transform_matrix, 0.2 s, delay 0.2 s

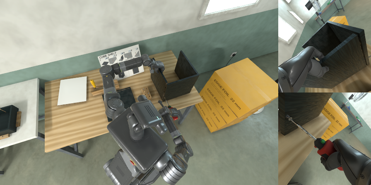R 420 30 799, 2 -3 -100, 94 -33 2, 0, tips 17 38 120, 20 49 120, 5 43 119, -12 46 119, -28 62 109. L 551 324 1025, 14 -6 -99, -87 47 -15, 8, tips 12 -31 124, 20 -55 125, 7 -54 125, -13 -54 122, -30 -54 110. Base. Camera -120 -148 2033, 34 38 -86, 73 -68 -2
right matrix: 0.333 0.943 0.016 0.420 0.943 -0.333 -0.029 0.030 -0.022 0.025 -0.999 0.799; gripper: 0.000; thumb: 0.017 0.038 0.120; index: 0.020 0.049 0.120; middle: 0.005 0.043 0.119; ring: -0.012 0.046 0.119; little: -0.028 0.062 0.109
left matrix: -0.477 -0.868 0.138 0.551 -0.878 0.475 -0.055 0.324 -0.018 -0.148 -0.989 1.025; gripper: 0.008; thumb: 0.012 -0.031 0.124; index: 0.020 -0.055 0.125; middle: 0.007 -0.054 0.125; ring: -0.013 -0.054 0.122; little: -0.030 -0.054 0.110
base: 0.000 0.000 0.000

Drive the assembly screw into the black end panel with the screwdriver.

right matrix: 0.332 0.943 -0.008 0.420 0.943 -0.332 -0.027 0.034 -0.028 0.001 -1.000 0.800; thumb: 0.020 0.063 0.110; index: 0.019 0.026 0.107; ring: -0.012 0.045 0.119; little: -0.027 0.060 0.109
left matrix: -0.483 -0.871 0.094 0.549 -0.876 0.480 -0.049 0.319 -0.003 -0.106 -0.994 1.021; gripper: 0.000; thumb: 0.017 -0.077 0.098; index: 0.019 -0.030 0.111; middle: 0.005 -0.043 0.119; ring: -0.011 -0.047 0.119; little: -0.028 -0.051 0.109
